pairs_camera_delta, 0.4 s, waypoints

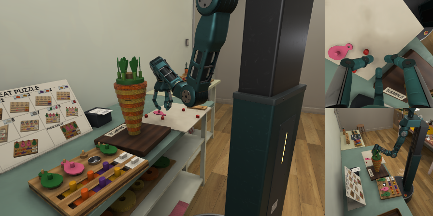R 10 -6 1095, 3 96 29, -33 29 -90, 31, tips 0 -24 152, 21 12 153, -21 12 153. Base. Camera 1185, -3 -95 -30

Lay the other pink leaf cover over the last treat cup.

position x=-32 y=-24 z=+136 rotation rx=+0.6 ry=+6.4 rz=+2.0 grip=+1 thumb thumb_x=+0 thumb_y=+0 thumb_z=+0 index index_x=+0 index_y=+0 index_z=+0 middle middle_x=+0 middle_y=+0 middle_z=+0 | base forward=+0 left=+0 turn_left=+0.0
